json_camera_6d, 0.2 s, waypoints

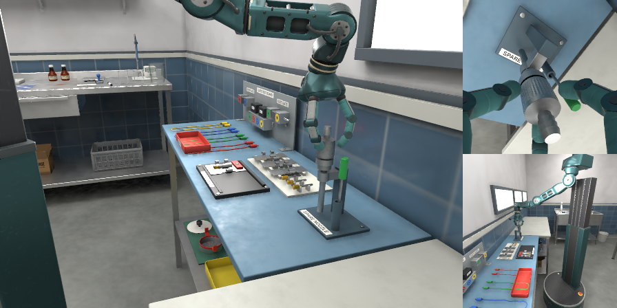R 207 -26 746, 11 99 6, 35 2 -94, 46, tips 0 -32 153, 27 16 153, -27 16 152. Base. Camera 406, 0 -95 -32
{"arm": {"position": [0.207, -0.026, 0.746], "rotation": [0.931, -0.120, 0.344, 0.349, 0.018, -0.937], "gripper": 0.046, "thumb": [0.000, -0.032, 0.153], "index": [0.027, 0.016, 0.153], "middle": [-0.027, 0.016, 0.152]}, "base": [0.000, 0.000, 0.000]}

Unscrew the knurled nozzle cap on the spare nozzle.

{"arm": {"position": [0.207, -0.026, 0.745], "rotation": [0.991, 0.038, -0.128, -0.130, 0.038, -0.991], "gripper": 0.046, "thumb": [0.000, -0.032, 0.153], "index": [0.027, 0.016, 0.152], "middle": [-0.027, 0.015, 0.152]}, "base": [0.000, 0.000, 0.000]}
